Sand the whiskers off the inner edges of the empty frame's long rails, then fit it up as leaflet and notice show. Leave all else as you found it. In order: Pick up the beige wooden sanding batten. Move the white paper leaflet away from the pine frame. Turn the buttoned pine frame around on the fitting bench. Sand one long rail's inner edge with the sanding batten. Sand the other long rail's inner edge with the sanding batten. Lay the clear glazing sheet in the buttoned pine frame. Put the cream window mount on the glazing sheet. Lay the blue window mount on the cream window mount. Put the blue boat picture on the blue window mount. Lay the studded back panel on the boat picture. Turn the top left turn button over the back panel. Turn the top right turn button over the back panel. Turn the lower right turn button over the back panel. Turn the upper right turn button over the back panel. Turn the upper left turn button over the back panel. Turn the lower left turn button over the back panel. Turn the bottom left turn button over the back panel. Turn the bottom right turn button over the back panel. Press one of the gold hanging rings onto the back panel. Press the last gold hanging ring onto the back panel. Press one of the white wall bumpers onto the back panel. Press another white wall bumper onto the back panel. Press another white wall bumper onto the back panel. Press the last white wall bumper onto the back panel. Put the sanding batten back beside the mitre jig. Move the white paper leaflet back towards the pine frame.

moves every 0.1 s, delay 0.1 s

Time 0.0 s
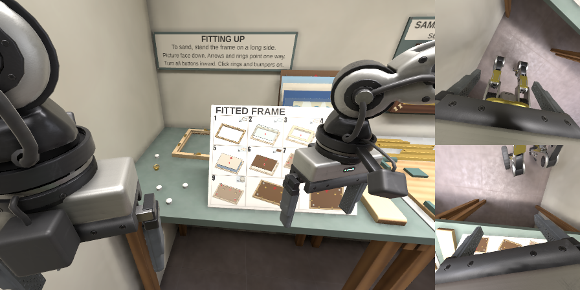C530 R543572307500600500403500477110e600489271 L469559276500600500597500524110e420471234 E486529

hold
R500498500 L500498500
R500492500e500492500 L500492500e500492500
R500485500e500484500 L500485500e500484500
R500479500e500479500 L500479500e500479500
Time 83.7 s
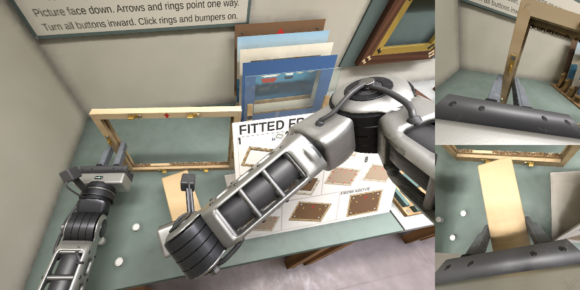C550 R484617287483589542593500538071e551546298 L433603334498499600600500502021e436598207 E505550

R502490501
hold
hold
R500503506500505500500
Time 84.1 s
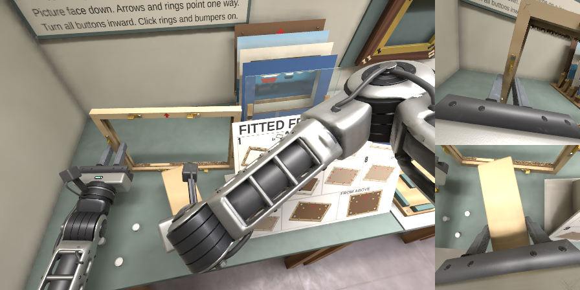C550 R485612287482589542592500539071e554541299 L433603334498499600600500502021e436598207 E505550

R500507514500511500500e496505499
R500512524500519500500e493509498
R500516531501526500500e492515497
R500518535501530501500e488518495
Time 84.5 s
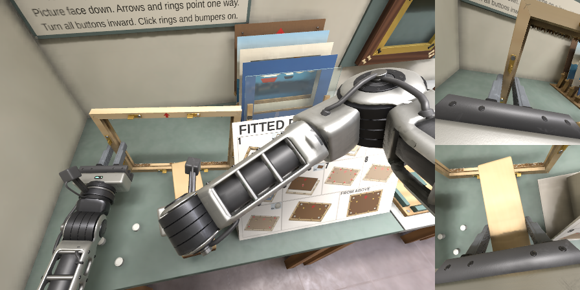C550 R485616294492589544598500518071e553543298 L433603334498499600600500502021e436598207 E505550

R501519534500530501500e488517495
R504517530500525500500
R507514525500518500500
R511510519501510501500
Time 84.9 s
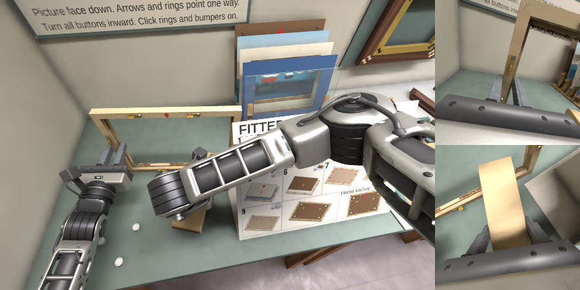C550 R486624308510589544598500478071e548551296 L433603334498499600600500502021e436598207 E505550

R514508514501504501500
R513506509
R508504508500501500500
R498503512499500501500
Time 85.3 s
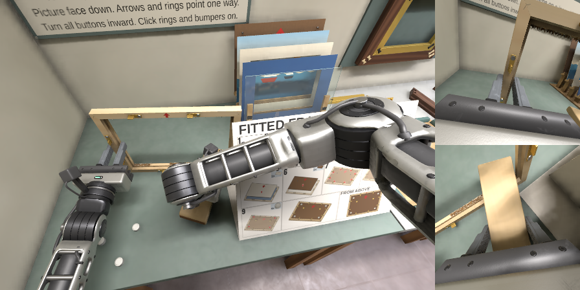C550 R491627314512589544596501472071e552552296 L433603334498499600600500502021e436598207 E505550

R487503517499497501500
R473503510498492501500
R464503501498486500500
R459502495498476500500
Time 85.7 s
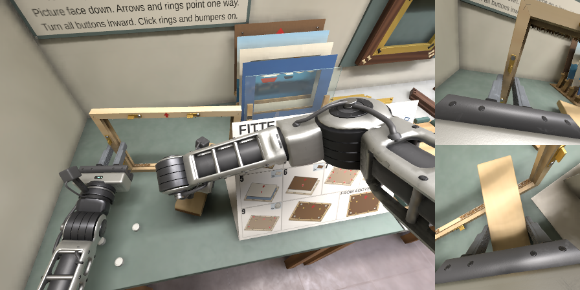C550 R484627319510589546598501478071e548552296 L433603334498499600600500502021e436598207 E505550

R460502495498468499500
R464502496498464499500
R471503498498465499500
R478502499498470499500e497492502
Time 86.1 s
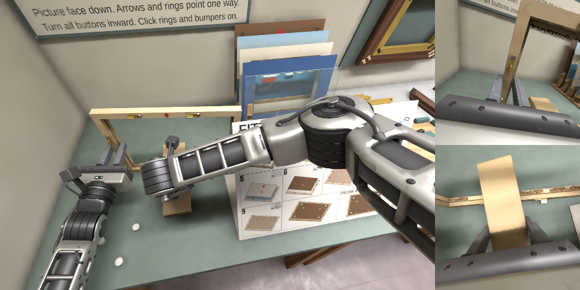C550 R468628318488589544596499529071e541550295 L433603334498499600600500502021e436598207 E505550

R485502498498477499500e499492502
R499502486498486499500
R511502474
R513501476
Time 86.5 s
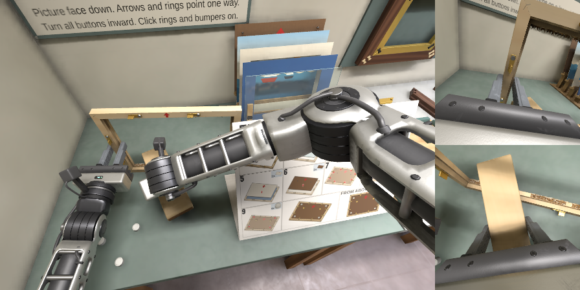C550 R465628314479589540587498549071e542548296 L433603334498499600600500502021e436598207 E505550

R508500488
R496501508
R487501524
R487501523
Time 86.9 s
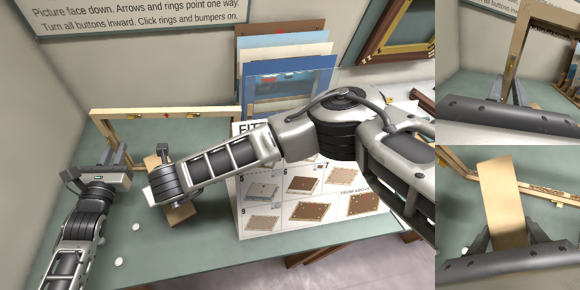C550 R466628313479589540587498549071e544548297 L433603334498499600600500502021e436598207 E505550

R493501512
R505502492499500500500
R514501476
R514501476
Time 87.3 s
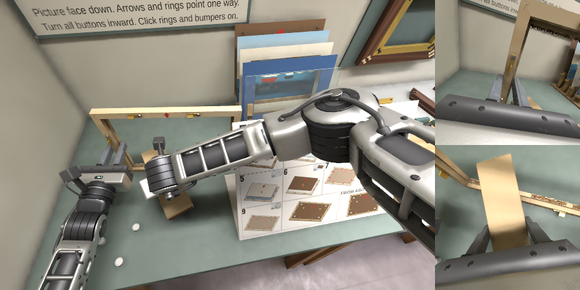C550 R466628313479589540587498549071e543549296 L433603334498499600600500502021e436598207 E505550

R507500488
R495500508e494496500
R486501523
R487501524499500499500
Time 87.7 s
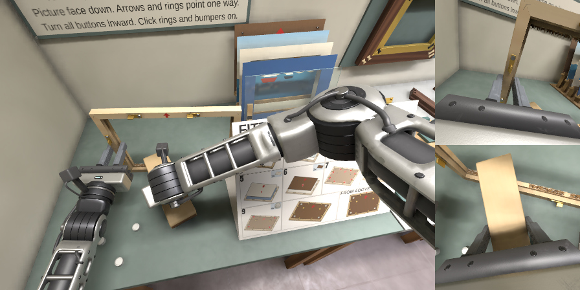C550 R465628315480590539587498549071e542548296 L433603334498499600600500502021e436598207 E505550

R493501512
R505501492499500500500
R514501476
R514501476
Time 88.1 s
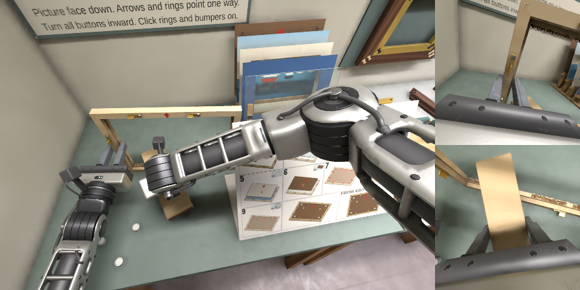C550 R466628313480590539587498549071e543548296 L433603334498499600600500502021e436598207 E505550

R507500487
R495500508
R486500524
R486501524499500500500
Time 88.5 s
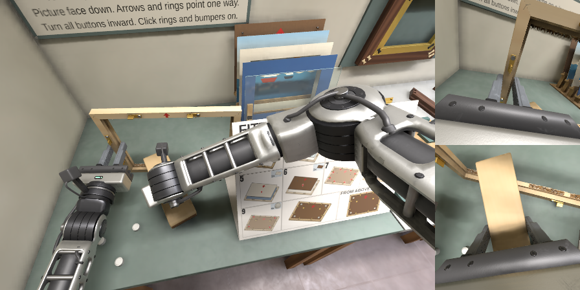C550 R466628313480590538587498549071e543548296 L433603334498499600600500502021e436598207 E505550

R493501512
R505501491499500500500
R514501476e511497503
R514501476e510496503
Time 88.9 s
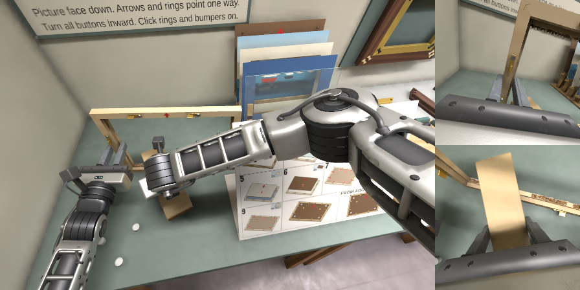C550 R465628314480590538587498549071e541548296 L433603334498499600600500502021e436598207 E505550

R508500488
R496500508
R487500524
R486501523
